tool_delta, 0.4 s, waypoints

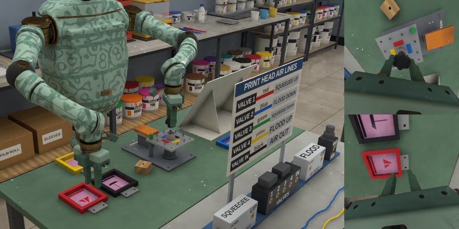R -230 729 1145, 1 100 -1, 83 -1 -56, 32. L 16 664 1492, -1 100 0, -28 0 96, 40. Base. Camera 830, 1 39 92, 100 -3 0

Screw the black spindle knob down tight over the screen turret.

R501499499 L499499503501500500496 B500500500
